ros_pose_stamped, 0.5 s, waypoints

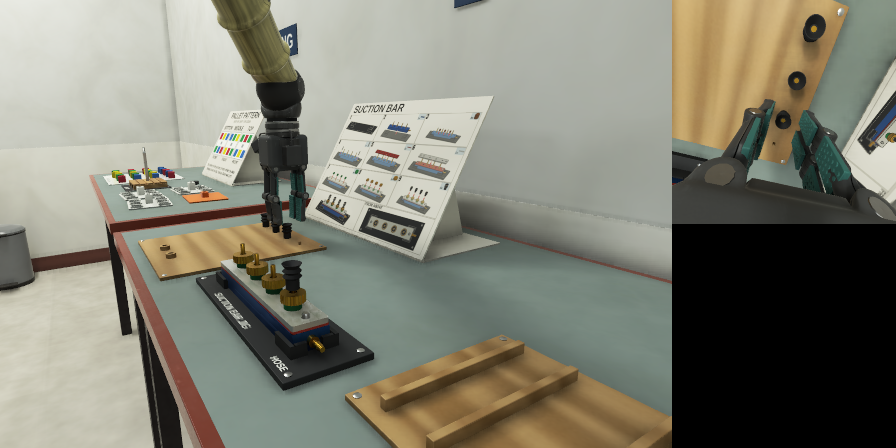R 839 68 838, 0 0 -100, 100 -9 0, 35. Camera 422 -679 1019, 57 79 -24, 81 -59 -2
pose: {position: {x: 0.8389, y: 0.0678, z: 0.8385}, orientation: {x: -0.738, y: -0.675, z: 0.000, w: 0.002}}
gripper: {position: 0.0350}

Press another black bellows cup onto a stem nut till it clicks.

pose: {position: {x: 0.8390, y: 0.0664, z: 0.8363}, orientation: {x: -0.738, y: -0.675, z: -0.002, w: 0.002}}
